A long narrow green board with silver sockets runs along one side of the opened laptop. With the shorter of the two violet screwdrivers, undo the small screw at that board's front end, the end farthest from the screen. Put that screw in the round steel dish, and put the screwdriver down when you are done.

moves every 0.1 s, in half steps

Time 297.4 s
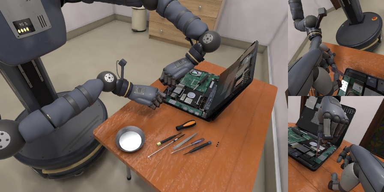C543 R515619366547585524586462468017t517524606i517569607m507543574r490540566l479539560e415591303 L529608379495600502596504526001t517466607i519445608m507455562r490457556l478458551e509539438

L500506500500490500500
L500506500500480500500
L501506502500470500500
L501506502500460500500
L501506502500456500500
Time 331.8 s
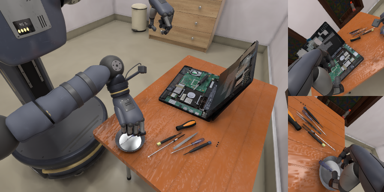C543 R493618330496600498557500418011t517528606i517566608m506543574r490540566l479539560e423576294 L516566413500600500429500570016t517475606i517431608m506457574r490460566l479461560e473528506

hold
hold
R500502500
R500516500
R501530502e497506503
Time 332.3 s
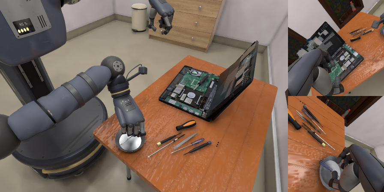C543 R493619330495600497556500417011t517528606i517566608m506543574r490540566l479539560e424576295 L516566413500600500429500570016t517475606i517431608m506457574r490460566l479461560e474528506

R504534502
R503532500
R500524500
R500514500
R500506500
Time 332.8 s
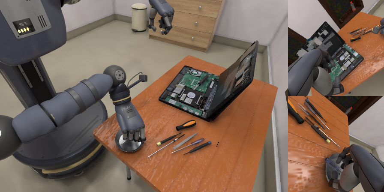C543 R493627330495600497556500417011t517528606i517566608m506543574r490540566l479539560e423578296 L516566413500600500429500570016t517475606i517431608m506457574r490460566l479461560e474528506

hold
hold
Rt500501500i500499500
R502504499t500505500i500495500
R500504497
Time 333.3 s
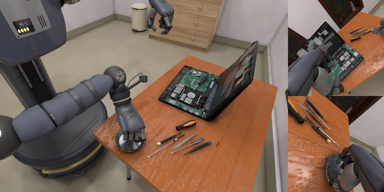C543 R493627330495600497557500418008t517530606i518563608m506543574r490540566l479539560e423579296 L516566413500600500429500570016t517475606i517431608m506457574r490460566l479461560e474528506

R500504497i500495500
Ri501495500
Ri501495500
Rt500501500i500495500
Rt500503500i500495500
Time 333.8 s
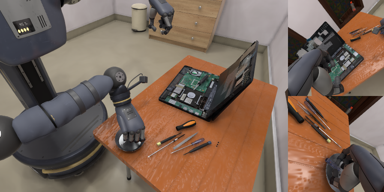C543 R493628330495600497556500417002t517533606i518557608m506543574r490540566l479539560e422579296 L516566413500600500429500570016t517475606i517431608m506457574r490460566l479461560e474528506

Rt500499500i500499499
Rt501502499i501497498m500500499r500500499l500500499
Rt501504498i501496497m500500497r500500497l500500497
Rl501500497
Rt500505498i500495498m500500497r500500497
